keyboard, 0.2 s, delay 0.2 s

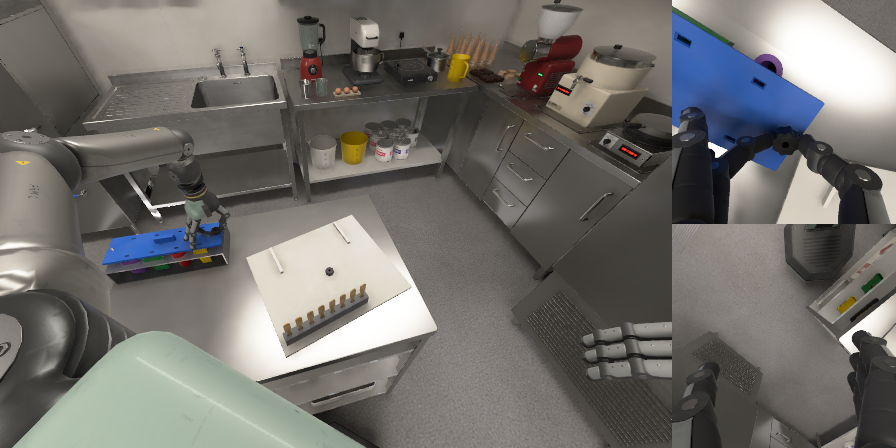R 414 386 81, 0 100 0, -90 0 43, 126, tips 0 -75 145, 23 74 147, 0 74 147, -23 74 147. L -389 644 568, 0 100 -1, 78 0 62, 21, tips 0 22 145, 23 -84 143, 0 -17 146, -23 -79 145. Base. Head 25 47. Camera 753, 0 74 68, 100 0 0

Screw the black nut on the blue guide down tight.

L> e13 x15
